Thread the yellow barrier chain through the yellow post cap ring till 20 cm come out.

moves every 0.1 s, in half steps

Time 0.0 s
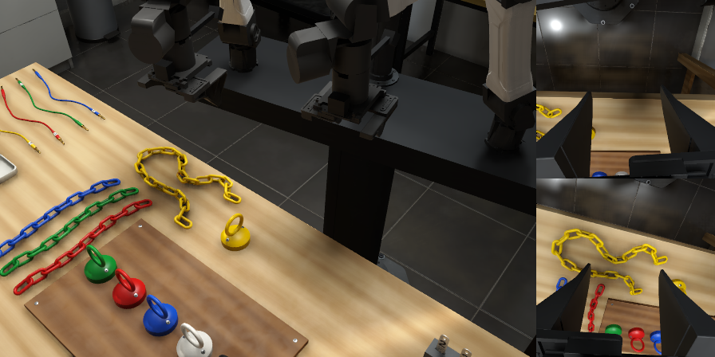C543 R465649465501600500587499450075 L534648442499600501585502448075

hold
R499508486494492499500 L490508488497508505500
R497520464486478499496 L474518470492522512495
R495534442476464501500 L457530457489538518500
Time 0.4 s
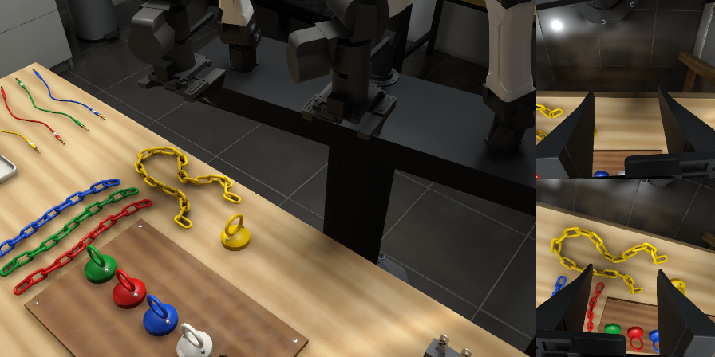C543 R464649464501600498588498452071 L533648441497600500584503445070

R492548424467452500497 L445542445490550524500
R490560414465444498500 L438550438489558527500
R487568411465440498500 L435554435489562527495
R483570410463438499500 L435552437489564527500
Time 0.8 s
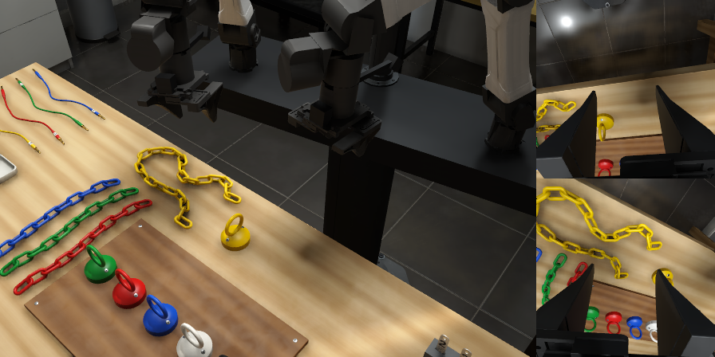C543 R463654456502599486595494469068 L528652435487599497572507431065

R481568410462438501496 L434550441489566527500
R479564412462436501500 L436550443489566527500
R480562414460436501500 L437550445489568529495
R482560414462436501500 L437552445489568529500
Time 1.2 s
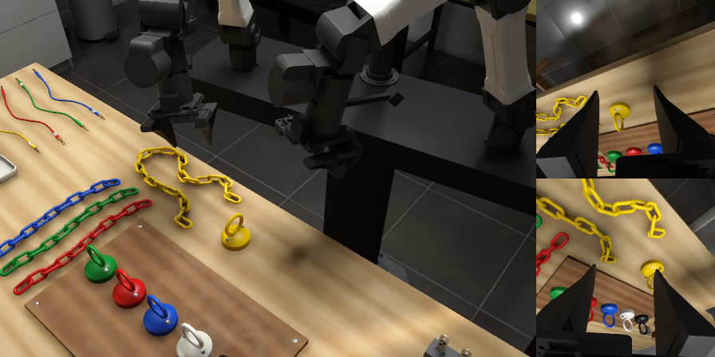C543 R460662444508595470600491498064 L519658427474596497547510412060

R482560416462436501495 L439552444489566529500
R484554414462436501500 L436548443487566527500
R483548410460438503500 L430540442485564529495
R481548410458438504500 L428532442485562529500
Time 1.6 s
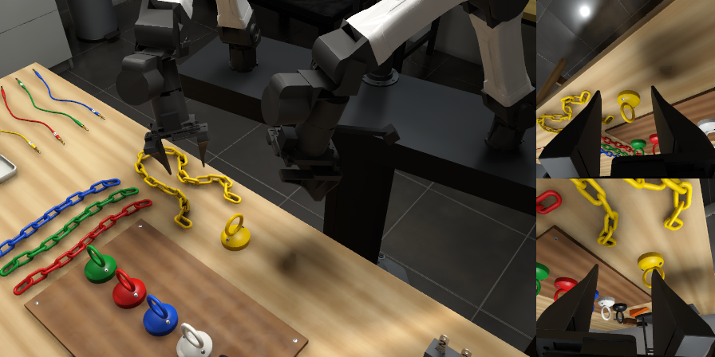C543 R458668434516590459597494524059 L512663419463593500522508403055

R481550410458438504497 L426526441486562531500
R479552421464444503500 L426520443486560531500
R478552437474456503500 L428518442486560533495
R481540453482468501500 L439524444487554527500
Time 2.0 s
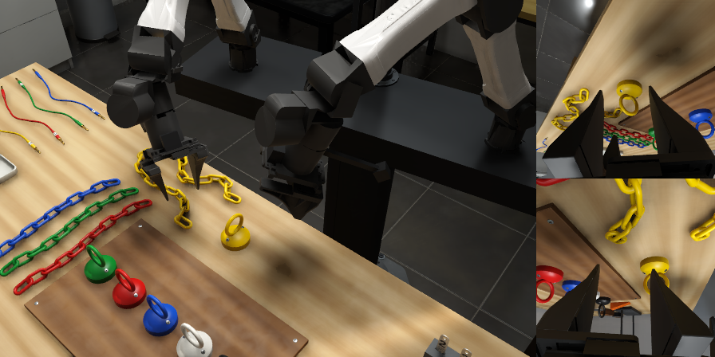C543 R456677427525585454590498545056 L505666412454589505498504400050

L453534446490544520500
L465534454492534514500
L475526466
hold
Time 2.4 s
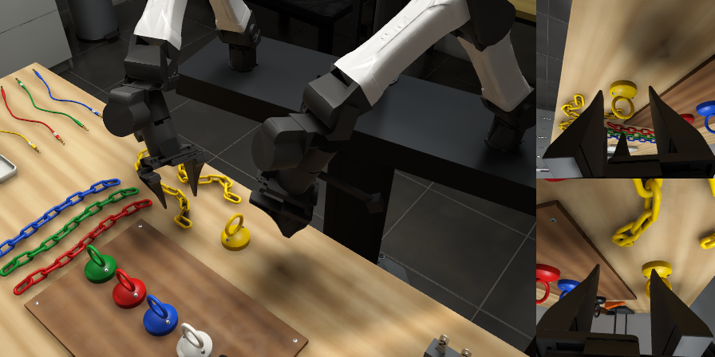C543 R455678425527584453587499549056 L502670407451587508485501401050

R492498479
hold
R495518483494496501500
R495546485492494501500
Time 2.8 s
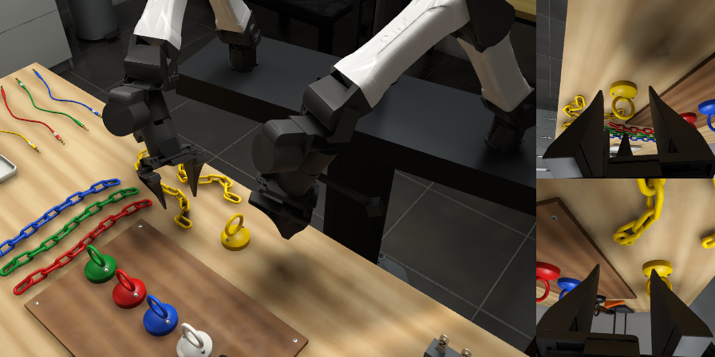C543 R455678424527584452587500550056 L502671407451586509482500402050

R498568490496494501500
R500584502500494498500
R497578505 L484502491
R484554493502496498500
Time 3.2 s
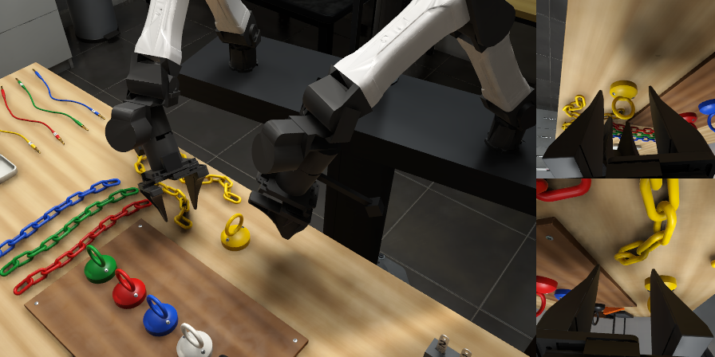C543 R455686423528584453586500551056 L502671407451586509482500402050

R478528480496498501500
R477510476494498501500
hold
R485496474
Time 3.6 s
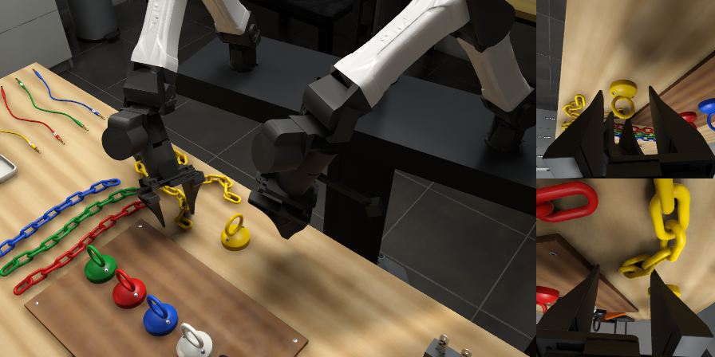C543 R453688422527584453586500551056 L502671406450586509482500402050

hold
R490510488496498503500
R484518493499500504490
R483522495501500506500
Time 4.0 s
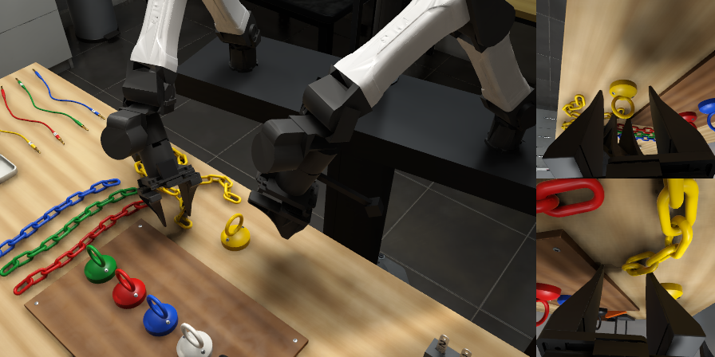C543 R453688422527584452586501551046 L502671406450586509482500402050

hold
hold
R485518497501500504481
hold
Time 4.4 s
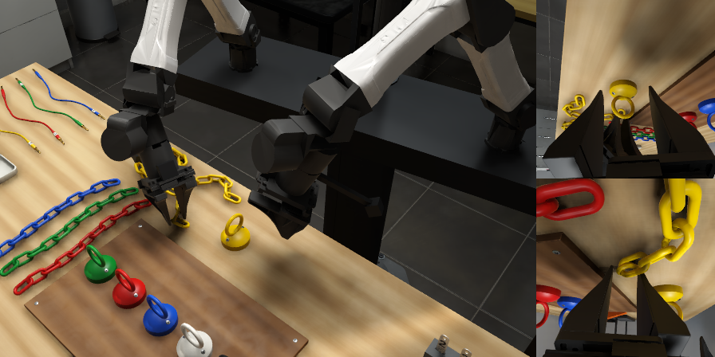C543 R453689422527584453586501551027 L502671406450586509482500402050

hold
hold
R485516497501500504496
hold
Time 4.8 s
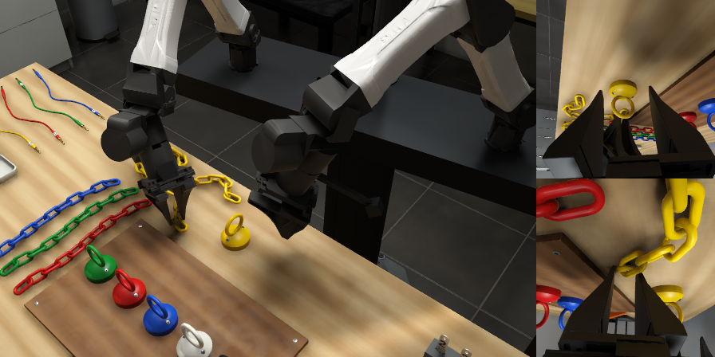C543 R453689422527584453586501551023 L502671406450586509482500402050

hold
hold
R485516497501500504490
R485516497501500504490
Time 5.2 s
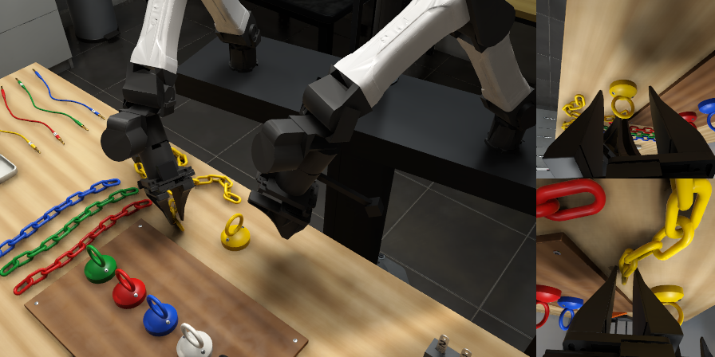C543 R453689422527584453586501551018 L502671406450586509482500402050

R487516496501500504491
R487516496501500504491
R487516496501500504491
hold
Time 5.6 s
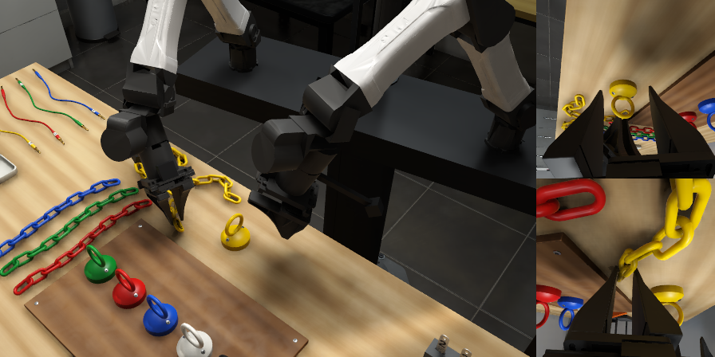C543 R453689422527584453586501551018 L502671406450586509482500402050

hold
hold
R487516496501500504510
R487516496501500504508
hold
